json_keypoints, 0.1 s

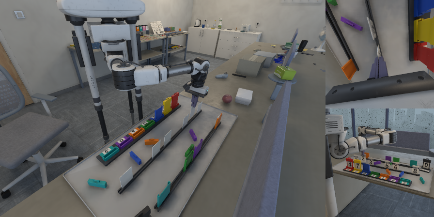R 609 317 118, 0 0 -100, -91 -41 0, 1. Base. Camera 1147 -172 567, -73 39 -56, 46 89 2
{"arm": {"points": [609.6, 317.4, 237.7, 618.6, 321.2, 117.6, 599.9, 312.7, 117.7]}, "base": [0.0, 0.0, 0.000]}

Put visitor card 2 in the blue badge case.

{"arm": {"points": [598.0, 294.5, 269.7, 606.8, 298.2, 149.6, 588.6, 289.9, 149.7]}, "base": [-0.2, 0.1, 0.000]}
